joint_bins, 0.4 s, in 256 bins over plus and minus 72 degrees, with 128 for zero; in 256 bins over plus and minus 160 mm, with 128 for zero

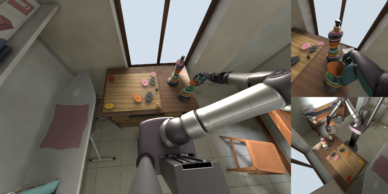R joints 76 50 30 93 31 42 -71, 455 -294 1061, 0 42 -91, 100 0 -1, 30, tips 15 15 125, 15 75 125, 6 45 63, -10 42 56, -22 42 51. Torso joints 846. Base. Camera 5 147 1712, 46 -3 -89, -7 -100 0

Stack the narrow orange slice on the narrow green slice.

127 138 126 126 130 122 119 39 128 128 128 128 128 128 128 128 128 128 128 128 128 128 128 128 128 128 128
